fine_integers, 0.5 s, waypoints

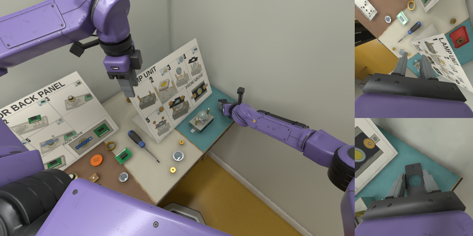R 693 -52 22, 70 31 -64, 40 -92 0, 47. L 396 256 334, -1 0 -100, 96 26 -1, 34. Base. Head 18 56. Camera 118 22 674, 53 17 -83, 31 -95 0
69344,-5161,2244,-26384,-5453,-12362,4712,39637,25582,33371,-19018,-24917,86,3412,0,0,0,3164,9764

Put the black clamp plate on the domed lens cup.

68749,-4674,10769,-26610,-5114,-12506,3725,39610,25589,33384,-19021,-24919,83,3412,2,-1,-1,3162,9763
